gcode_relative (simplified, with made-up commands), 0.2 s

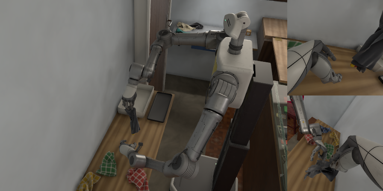R 563 168 292, 0 0 -100, 17 98 0, 0, tips 17 41 135, 25 53 135, 6 53 136, -11 51 132. L 549 247 56, 1 -85 -53, -100 -1 0, 30, tips 13 -20 134, 16 -84 136, 7 -47 80, -11 -43 72. Base. Camera 178 1222 1371, 21 -72 -66, -96 -29 1

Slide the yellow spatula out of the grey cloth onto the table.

T1 G91 G1 X0.0 Y0.0 Z0.0 A0.0 B0.0 C0.0 S0.1
T1 M100 (thumb) 0.0 0.0 -0.9
T2 G91 G1 X0.0 Y-5.5 Z-0.3 A-0.4 B0.0 C-0.1 S19.2
T2 M100 (thumb) 0.0 -3.6 0.0
T2 M100 (index) 0.0 3.7 0.0
